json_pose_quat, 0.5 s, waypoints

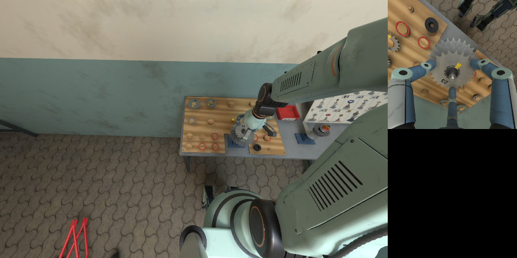R 333 -29 942, 1 0 -100, -11 99 0, 76, tips 0 -45 147, 41 23 147, -40 23 147. Base. Camera 36 213 1508, 46 2 -89, 4 -100 0
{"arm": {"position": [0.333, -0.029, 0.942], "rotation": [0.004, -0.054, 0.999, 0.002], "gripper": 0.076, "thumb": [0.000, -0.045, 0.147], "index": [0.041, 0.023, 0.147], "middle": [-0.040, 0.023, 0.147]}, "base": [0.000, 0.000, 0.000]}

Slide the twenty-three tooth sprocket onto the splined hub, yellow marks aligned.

{"arm": {"position": [0.333, -0.030, 0.929], "gripper": 0.061, "thumb": [0.000, -0.038, 0.146], "index": [0.031, 0.017, 0.145], "middle": [-0.031, 0.018, 0.146]}}
